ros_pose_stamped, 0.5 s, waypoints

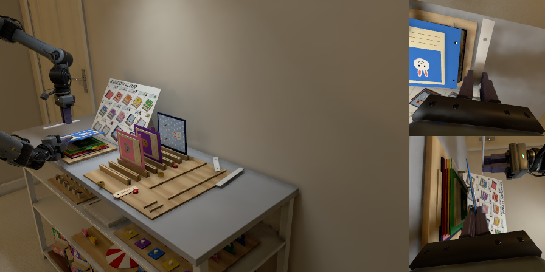R 339 -11 80, 86 50 -2, -5 12 99, 5. L 410 154 113, 0 0 -100, 0 100 0, 19. Base. Camera -174 -1324 555, 67 66 -34, 70 -71 -1
right_pose: {position: {x: 0.3389, y: -0.0115, z: 0.0797}, orientation: {x: 0.316, y: 0.640, z: 0.583, w: 0.388}}
right_gripper: {position: 0.0054}
left_pose: {position: {x: 0.4101, y: 0.1540, z: 0.1134}, orientation: {x: -0.002, y: -1.000, z: 0.000, w: 0.001}}
left_gripper: {position: 0.0192}
base: {forward: 0.0000, left: 0.0000, turn_left: 0.000}

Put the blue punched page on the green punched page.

right_pose: {position: {x: 0.3398, y: -0.0106, z: 0.0746}, orientation: {x: 0.316, y: 0.640, z: 0.584, w: 0.388}}
right_gripper: {position: 0.0003}
left_pose: {position: {x: 0.4101, y: 0.1541, z: 0.1137}, orientation: {x: -0.002, y: -1.000, z: 0.000, w: 0.001}}
left_gripper: {position: 0.0154}
base: {forward: 0.0000, left: -0.0001, turn_left: 0.000}
